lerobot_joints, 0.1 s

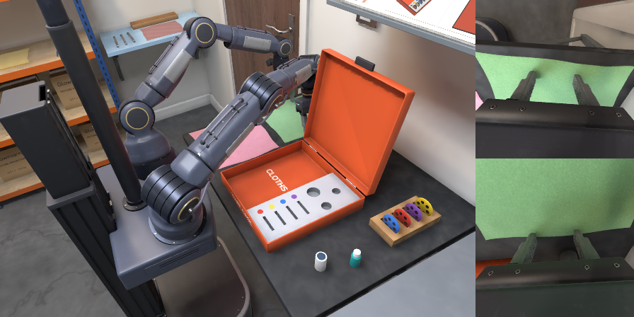R joints -24 76 5 34 -35 87 125, 625 0 20, -1 -24 -97, 100 -4 0, 62. L joints -2 55 -7 57 -9 68 -90, 630 216 18, 0 -10 -99, 100 -3 0, 63. Torso joints 422. Base. Camera 28 -776 725, 26 71 -65, 90 -43 -10
{"right_j1.pos": -23.5, "right_j2.pos": 76.1, "right_j3.pos": 4.8, "right_j4.pos": 34.1, "right_j5.pos": -34.8, "right_j6.pos": 87.2, "right_j7.pos": 124.6, "right_grip.pos": 56, "left_j1.pos": -2.3, "left_j2.pos": 55.3, "left_j3.pos": -7.3, "left_j4.pos": 56.7, "left_j5.pos": -8.9, "left_j6.pos": 67.9, "left_j7.pos": -90.1, "left_grip.pos": 57, "t1.pos": 421.7, "forward.pos": 0.0, "left.pos": 0.0, "turn_left.pos": 0.0}

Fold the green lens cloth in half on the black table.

{"right_j1.pos": -23.5, "right_j2.pos": 76.7, "right_j3.pos": 4.6, "right_j4.pos": 34.3, "right_j5.pos": -35.0, "right_j6.pos": 86.5, "right_j7.pos": 124.7, "right_grip.pos": 56, "left_j1.pos": -1.9, "left_j2.pos": 55.9, "left_j3.pos": -7.2, "left_j4.pos": 56.8, "left_j5.pos": -8.9, "left_j6.pos": 67.1, "left_j7.pos": -90.2, "left_grip.pos": 57, "t1.pos": 421.7, "forward.pos": 0.1, "left.pos": 0.0, "turn_left.pos": 0.0}
